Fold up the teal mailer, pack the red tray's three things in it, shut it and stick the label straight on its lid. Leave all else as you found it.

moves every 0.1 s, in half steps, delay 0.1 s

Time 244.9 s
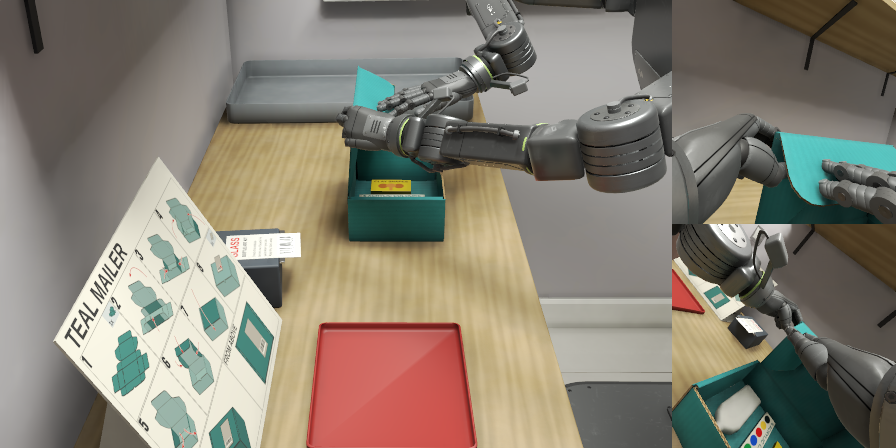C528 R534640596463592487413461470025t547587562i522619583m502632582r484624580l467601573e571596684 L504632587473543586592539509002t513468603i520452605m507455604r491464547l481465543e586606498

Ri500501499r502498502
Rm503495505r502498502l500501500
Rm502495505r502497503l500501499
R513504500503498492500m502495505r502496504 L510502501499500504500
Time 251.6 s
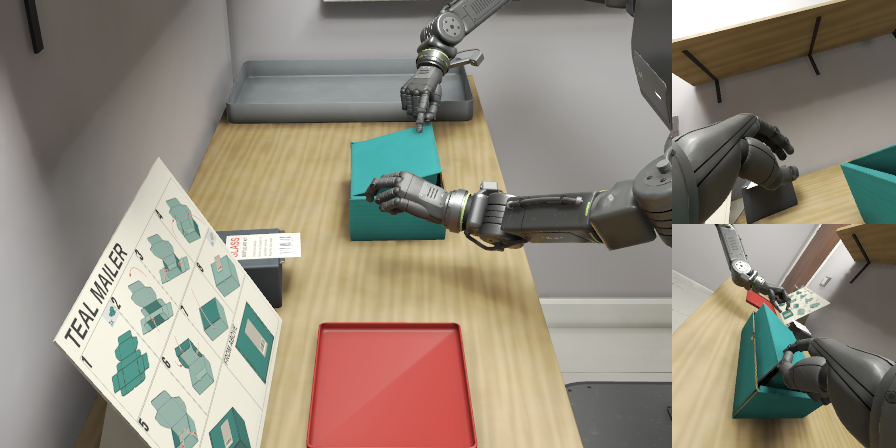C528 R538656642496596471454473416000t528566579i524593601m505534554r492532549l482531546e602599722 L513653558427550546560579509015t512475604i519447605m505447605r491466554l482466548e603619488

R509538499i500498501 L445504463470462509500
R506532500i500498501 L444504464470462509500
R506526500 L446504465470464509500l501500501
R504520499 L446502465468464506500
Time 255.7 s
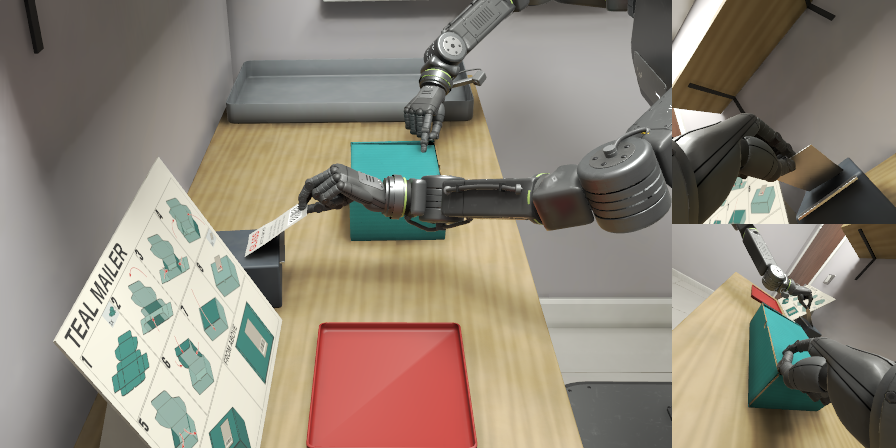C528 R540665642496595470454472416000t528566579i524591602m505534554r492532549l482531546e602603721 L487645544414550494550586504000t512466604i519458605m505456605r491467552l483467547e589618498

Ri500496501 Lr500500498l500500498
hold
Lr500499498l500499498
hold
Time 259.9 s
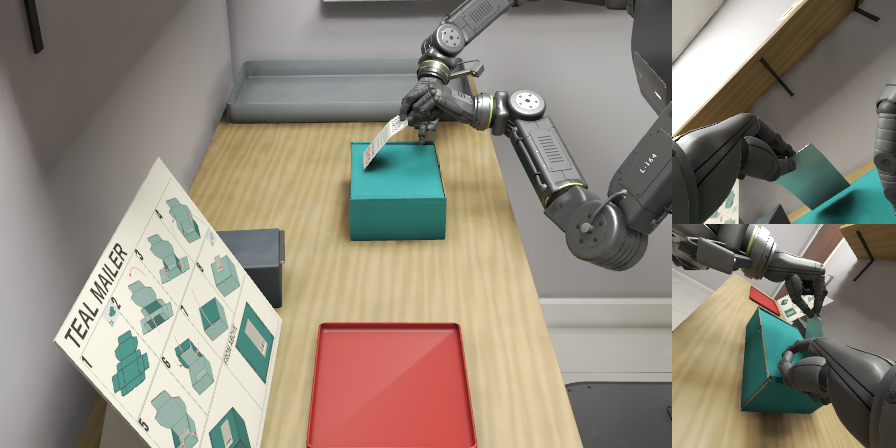C528 R538660642496596471454472416000t528566579i523589603m505534554r492532549l482531546e602601721 L527640615414550505551586501000t513466604i520458606m504457604r492464547l482465543e599662544

R461486504 L524530498
R461490504i500501500 L528534497
R459492503 L530542498e537520496
R459494503 L526544498e546524501
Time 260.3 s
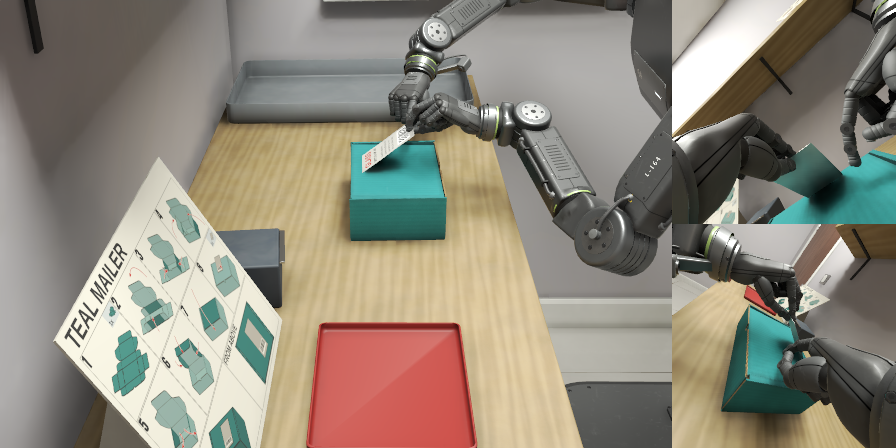C528 R532658643497596471454472416000t528566579i524592602m505534554r492532549l482531546e599602719 L530644615414551505551586502000t513466604i520458606m504457604r492464547l482465543e603664543

R459494503 L524548498e544522502
R458494505 L520546498e534516499
R459492503 L515544499
R461494504 L511538497
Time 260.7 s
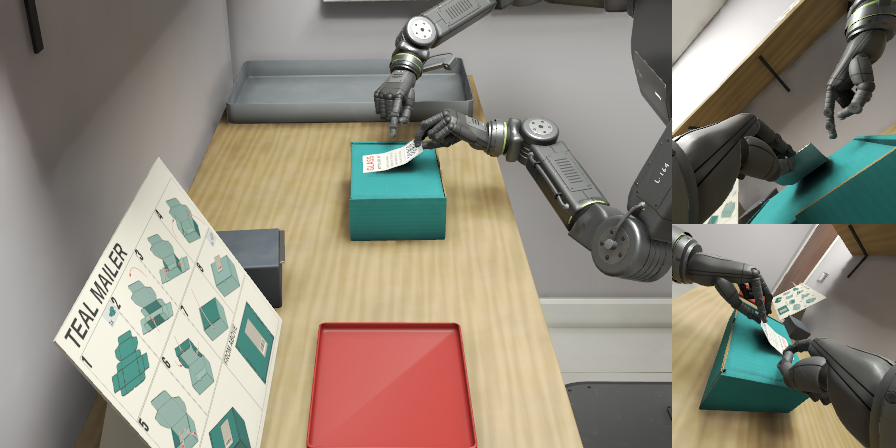C528 R525657644497596471454472415000t528566579i524592602m505534554r492532549l482531546e595603716 L534653615414551505551586502000t513466604i520458606m504457604r492464547l482465543e610667543

R472494501 L507526498
hold
hold
R501498498
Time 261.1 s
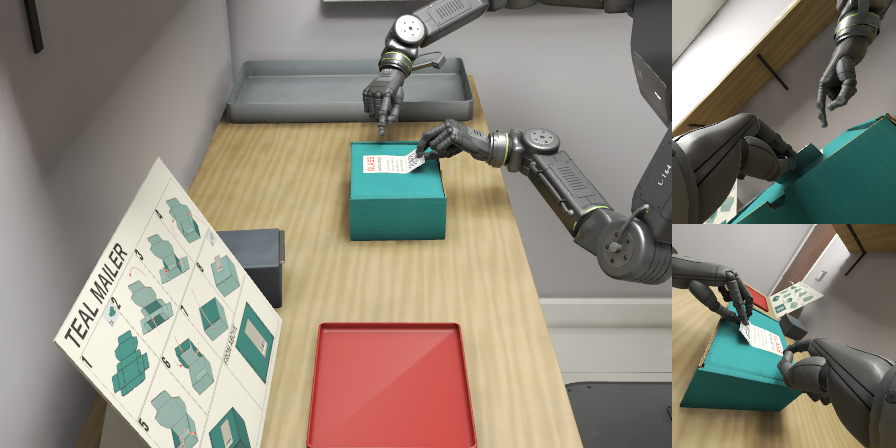C528 R520657644497596471454472416000t528566579i524592602m505534554r492532549l482531546e592604714 L535657615414550505551586502000t513466604i520458606m504457604r492464547l482465543e612668542

hold
hold
R502502469e484494486 L501492498t501493497i499504498m500503498
R503504440e474490477 L501486498t500501500i500499500m500501500
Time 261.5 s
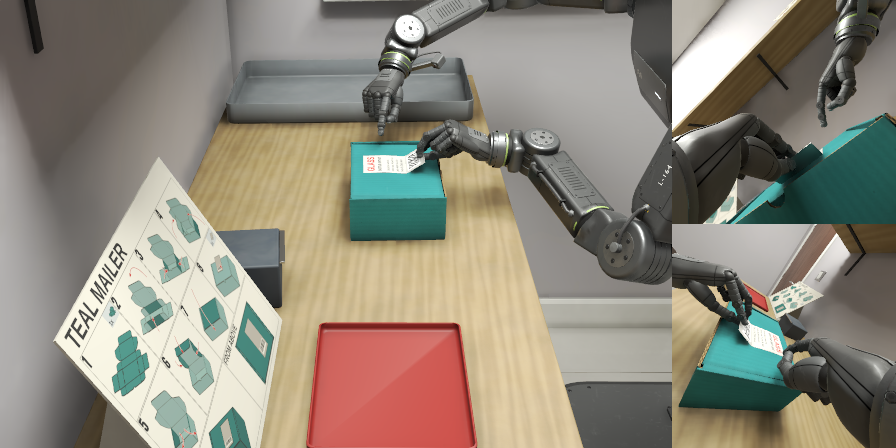C528 R520657644496596471454472416000t528566579i524592602m505534554r492532549l482531546e592604714 L535657615414551505551586502000t513466604i520458606m504457604r492464547l482465543e612668542

R503510415e462492464 L499484497m500499500
R503516410e459496459 L499486497t500501500i500498501m500498500
R501524429 Lt500502500i500498501m500497500
R501532454 Lt500503500i499497500m500497500
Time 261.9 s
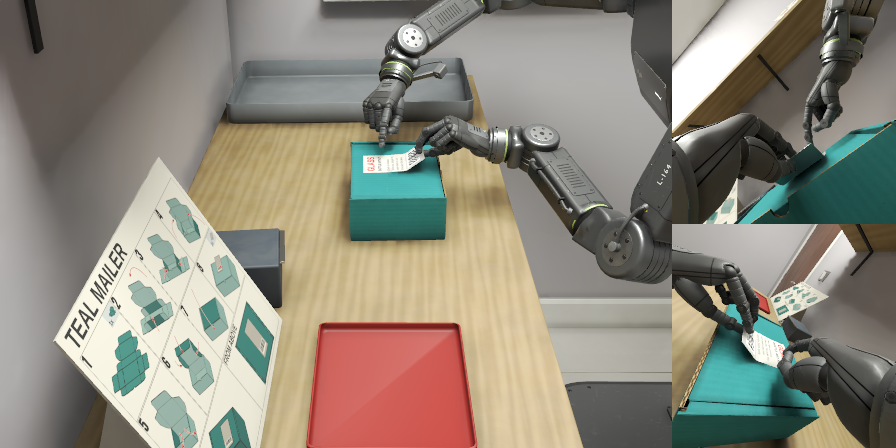C528 R520659632496596471454472415000t528566579i524592602m505534554r492532549l482531546e587602709 L535655615414551505551586502000t513467604i520455606m504455604r492464547l482465543e611668543

R501534477 Lt500508500i500489500m500493500r500500502l500500502
R503532491 Lt500509500m501494501r500501503l500501502
R503524497 Lt500508500r500502506l501502505
R503518497 Lt500506500i500499499l500501503
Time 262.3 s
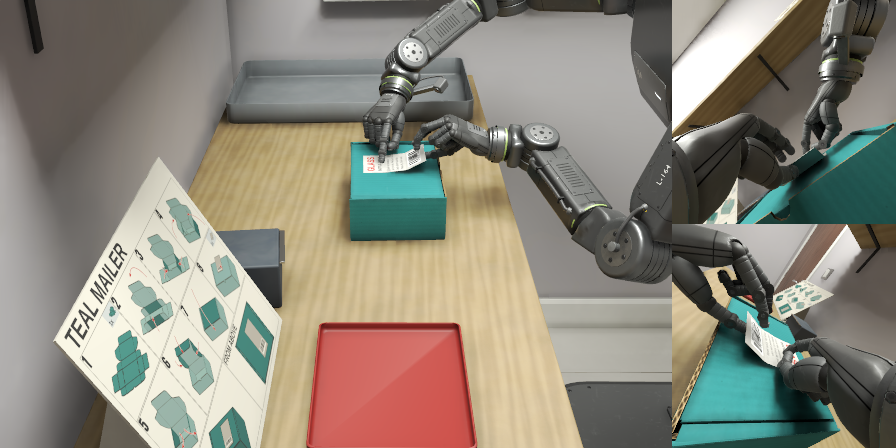C528 R520664628496596471454472416000t528566579i524592602m505534554r492532549l482531546e585605706 L534655615414551505551586502012t512474604i520448607m504450605r492464549l481466544e611668543

R503514497 Lm500499500r500500503l500500502
R501512496 L503500497r500500502l500500501
Ri499496502 L513498498t501500500r500500502l501500501
Ri499495502 L526498498t501499500
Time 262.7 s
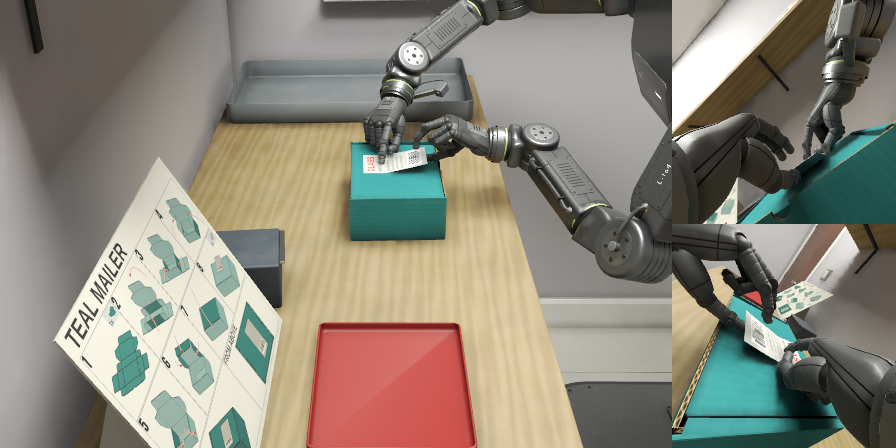C528 R520665628496595469454471416000t528566579i525596600m505534554r492532549l482531546e585607706 L535655615414550505551586502019t512479604i520447606m505448605r492466554l482467548e611668543

L537498498t501498500l500500501
L545498498t500498500r500500501l500500501e534512499
Ri497493503 L547496497t500497500l500500501e547516505
Ri497492503 L545496498t500497500l500500501e547514505
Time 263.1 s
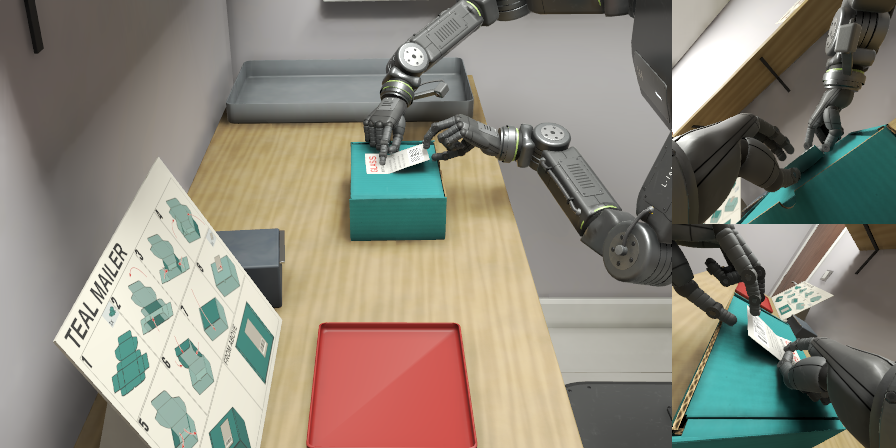C528 R520665628496595469455471416000t528566579i526597600m505534554r492532549l482531546e585607706 L540655614414551505551586502017t513477604i520447606m505448605r492466555l482467549e614669542

Ri497492503 L543492498
Ri496491503 L541490497l500500501
L530490498
hold
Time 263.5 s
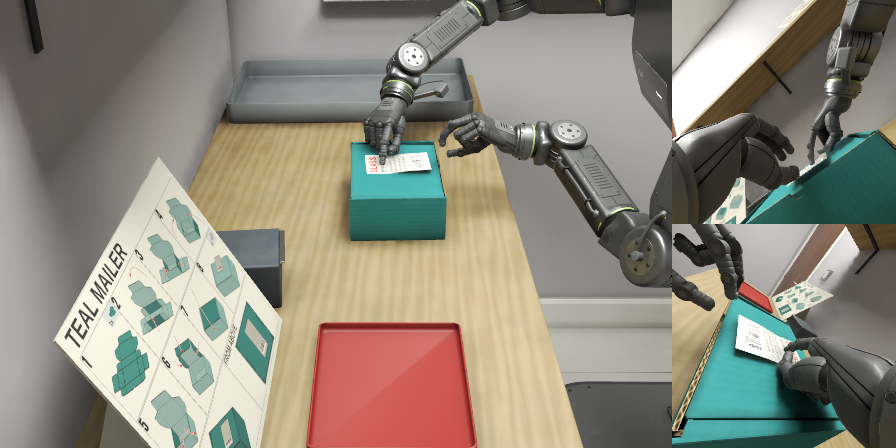C528 R520665628496595469455471416000t528566579i526596600m505534554r492532549l482531546e585607706 L546654614414551505551586502015t513475604i520447606m505448605r492466555l482467550e620671543

Ri496489504
Ri496488504
Ri496488505 L503500499
Ri496488505
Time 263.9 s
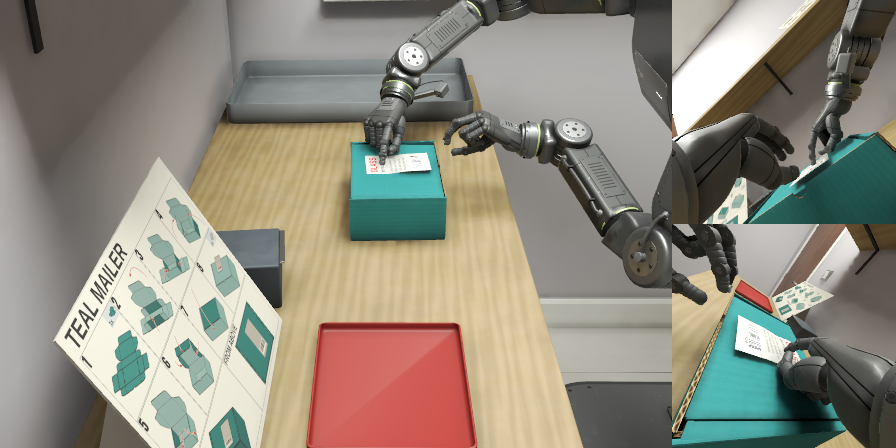C528 R520665628496595469455471416000t528566579i525595600m505534554r492532549l482531546e585607706 L548653614414550505551586502015t513475604i520447606m505448605r492466555l482467550e622671543

R502502501i496489504 L485494499498500493500
R502494501i496487504 L454486499498498482500
R498480499 L426480500496498473500
R496468499i497487504 L410482499496498467500
R488466498 L405488500495498465500
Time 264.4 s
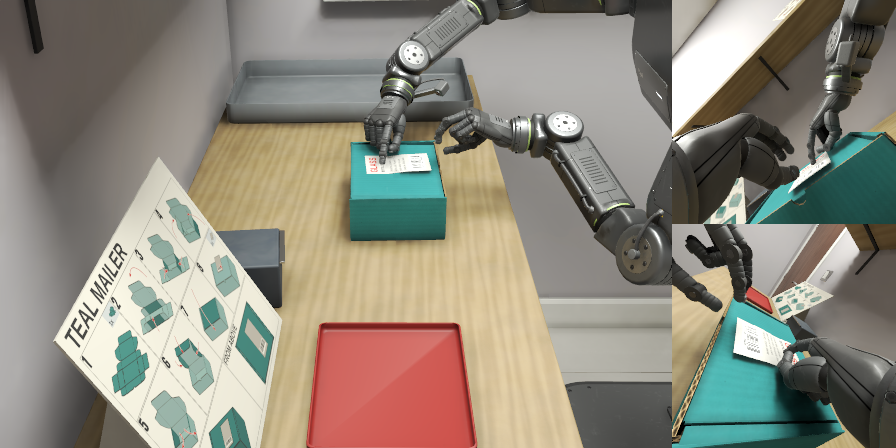C528 R520664627496595470454471416000t528566579i523591602m505534554r492532549l482531546e585606706 L543652614418557504557582501015t513475604i520447606m505448605r492466555l482467550e618671545

R474474496i499493502 L405498500495498465500
R470492494i502506499 L414508499496498467500
R477514494i502508498 L429522497496500473500
R488526498i502508498 L451532496498500482500
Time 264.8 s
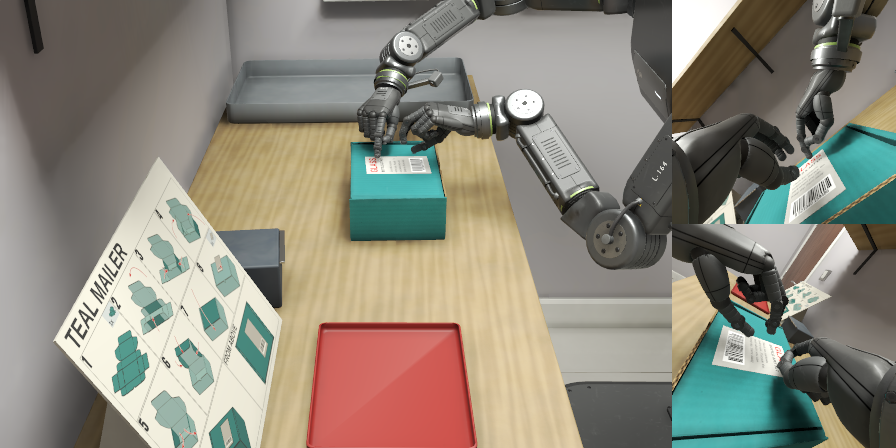C528 R517660627496595470454472416000t528566579i521581606m505534554r492532549l482531546e583604704 L529651614428570501570572500015t513475604i520447606m505447605r492466555l482467550e608667552

R497532501i502505498 L473536497
R503528505i501504498 L492530497
Ri501501499 L509520499
Ri500499500 L522512499
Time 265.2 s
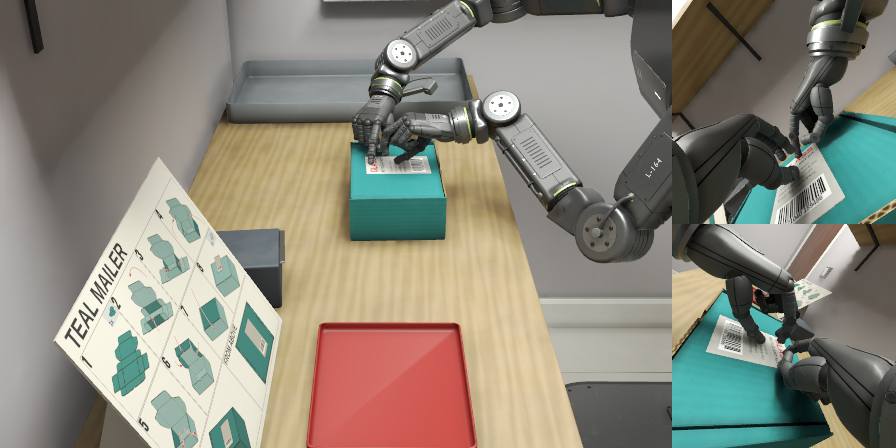C528 R515664628496595470454472416000t528566579i524593602m505534554r492532549l482531546e582608703 L522657614435576500576565499014t513474604i520447606m505447605r492466555l482467550e606666553

L532508498
Ri500497501 L541506497
L547504497t499507502
L547502499t499508502
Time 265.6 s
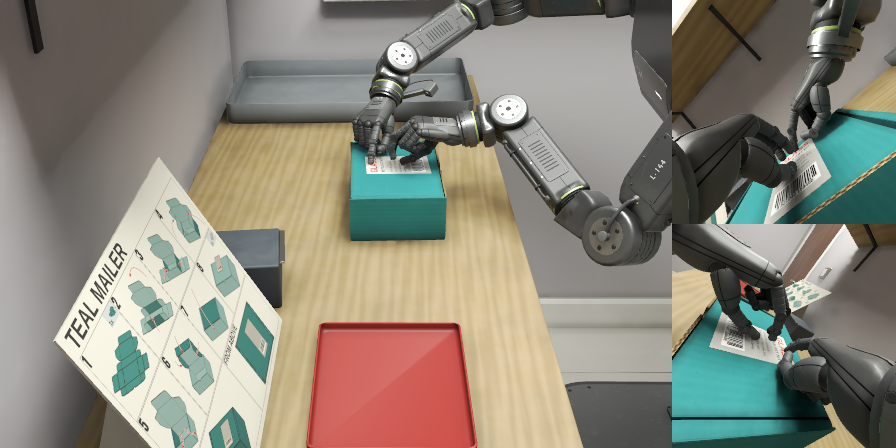C528 R515665628496595469454471416000t528566579i525596600m505534554r492532549l482531546e583609703 L526658614436576500576564499009t513469603i520447606m505447605r492466555l482467550e608667552

Ri499497502 L545502498t499509502
L537502498t499510502e528512503
Ri499496502e492490493 Lt499511502
Ri498494503
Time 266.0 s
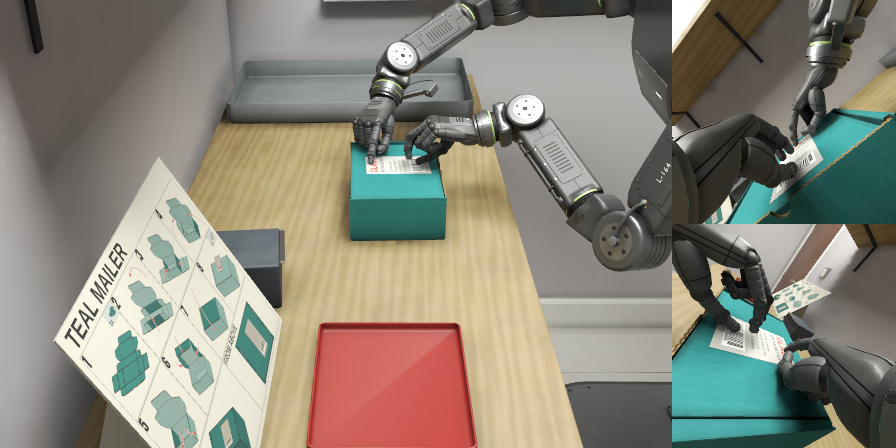C528 R515665628496595469454471416000t528566579i525596600m505534554r492532549l482531546e583609703 L532658614435576500576565499010t513470603i520447606m505447605r492466555l482467550e612669552

Ri498493503 Lt498512503
R501506496i498492503 Lt498512503
Lt498513503
L501498496t498516502i500498500m500498500
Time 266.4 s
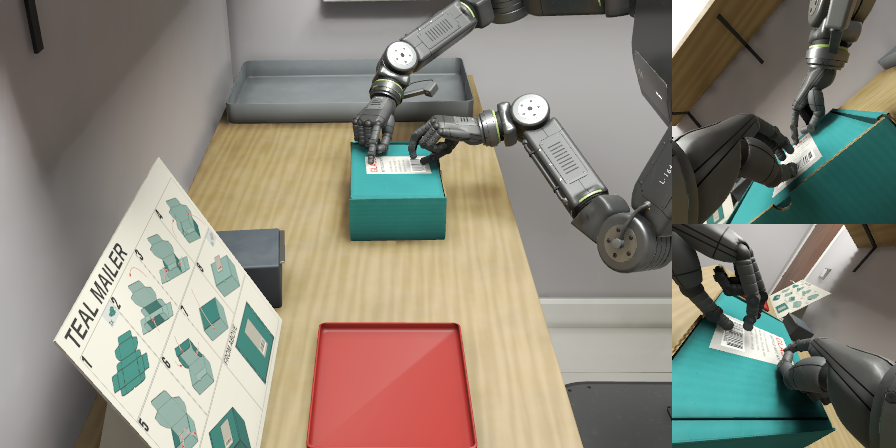C528 R515665628496595469454471416000t528566579i524594601m505534554r492532549l482531546e582608703 L534658614435576500576565499010t513470604i520447606m505447605r492466555l482467550e614670552

R501502498i499492503 L501466485501496498500t498524501i500492500m500492500e511502523
R503492499 L498430468501492498500t498532499i500487499m500487500e519504544
R504456508i498492503 L494420435500482500500t499532497i500487500m500487500e523504544
R509422522i498492502 L491428402500474500500t500508499e517504525
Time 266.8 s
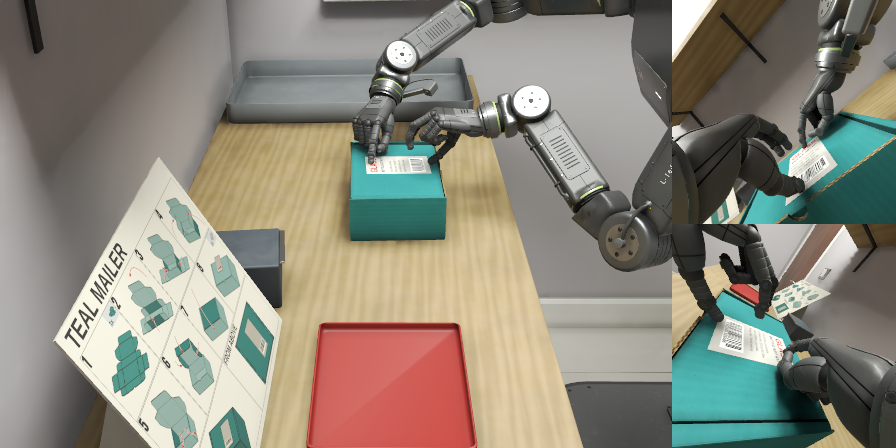C528 R515664628496595469454471416000t528566579i524592602m505534554r492532549l482531546e582607703 L534652612436577499577564501044t512494605i520438605m505438605r492466555l482467550e615670555

R519408555i499496501 L488444378499466502500t501493500i500496500e514504509
R529420588i501504499 L488452365499464502500t501487501e509502499
R536440613i501506498 L487458363497462501500e504500499
R540454627i501505498 L487460363498462499500e496498494
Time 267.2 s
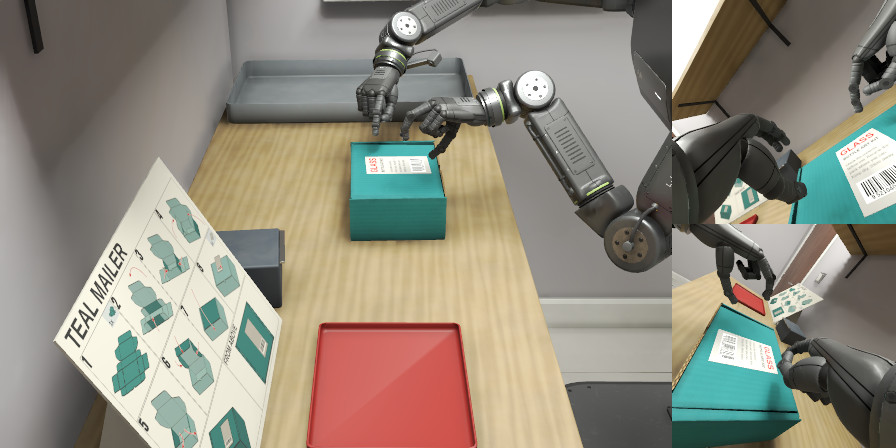C528 R518651637496596471454472416000t528566579i523588603m505534554r492532549l482531546e587600709 L531643593437577488575564514048t512492604i520432605m505432605r492466555l482467550e618671558

R541458630 L485460362500460500500t500498500e490496499
R540460632 L488462367500462500500e488496504
R540462632 L491472402499472502500e491496508
R540464625
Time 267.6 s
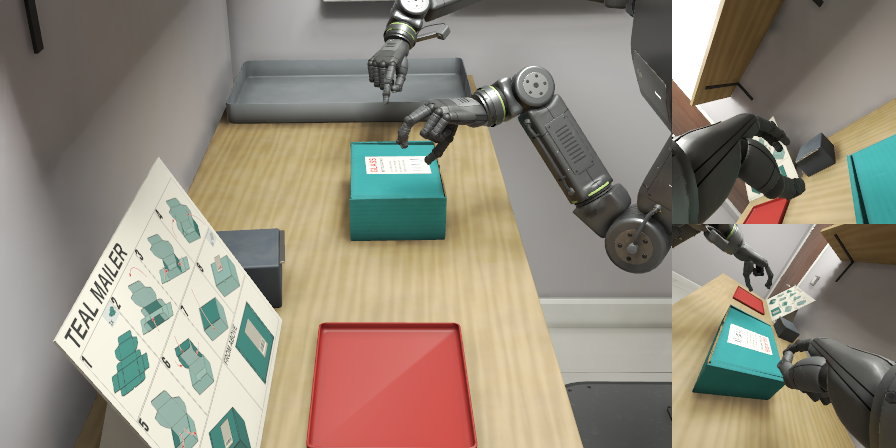C528 R523645658496595471454472416000t528566579i524592602m505534554r492532549l482531546e599598720 L529637572441577476571564529045t513490604i520432605m505432605r492466555l482467550e617670557

R530474592
hold
hold
hold
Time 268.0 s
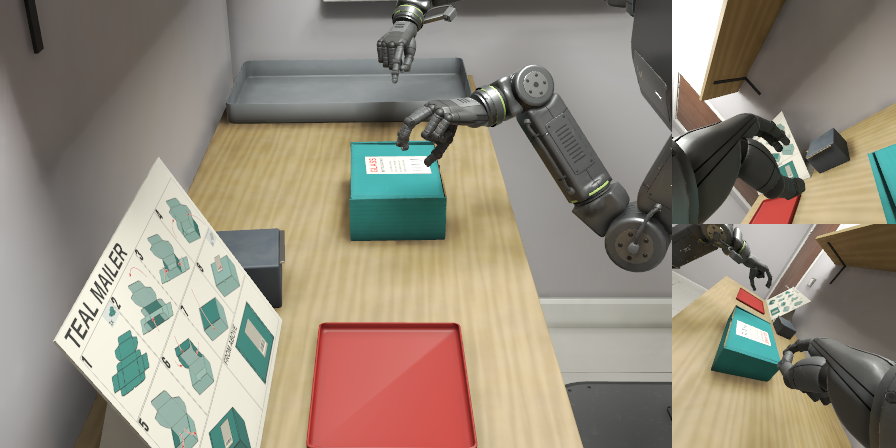C528 R528641672496595470454472416000t528566579i524592602m505534554r492532549l482531546e608597725 L529636567442577473570564532045t513490604i520432605m505432605r492466555l482467550e617670558

hold
hold
hold
R503498499
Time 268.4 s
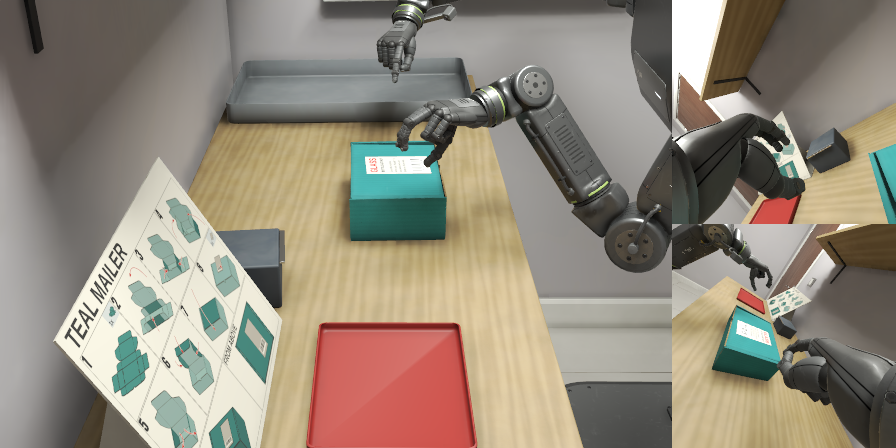C528 R528641673496596471454472416000t528566579i524592602m505534554r492532549l482531546e608597725 L529636567442577473570564532045t513490604i520432605m505432605r492466555l482467550e617670558

hold
hold
hold
hold
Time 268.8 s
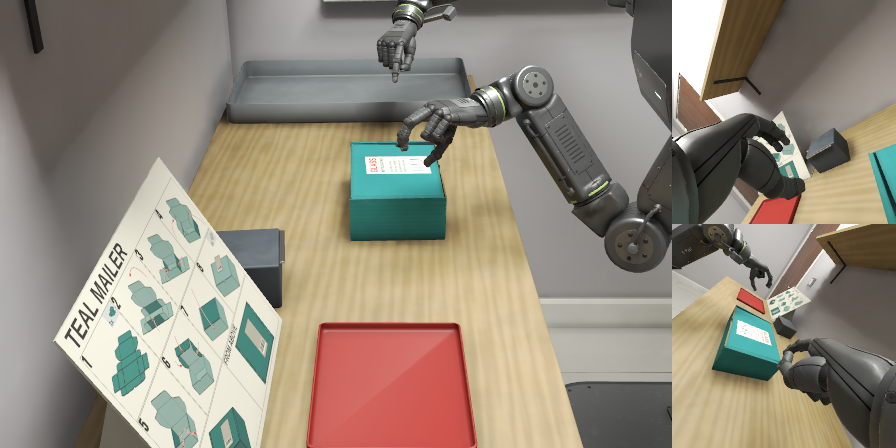C528 R528641673496596471454472416000t528566579i524592602m505534554r492532549l482531546e609597725 L529636567442577473570564532045t513490604i520432605m505432605r492466555l482467550e617670558

done
